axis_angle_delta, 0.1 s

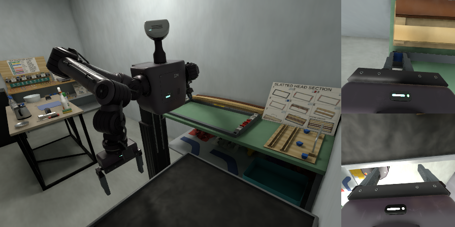R 385 -475 1043, 0 0 -100, 0 -100 0, 110. L -351 698 844, -1 37 -93, 100 0 -1, 24. Base. Camera 809 -625 1441, -69 60 -40, 69 72 -9

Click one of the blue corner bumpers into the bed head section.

right position: 0.0 0.0 0.0; rotation: 0.02 1.00 -0.02 0.1
left position: 0.1 0.0 0.0; rotation: -0.07 -0.97 0.24 0.1; gripper: 3.9
base: 0.0 0.0 0.0
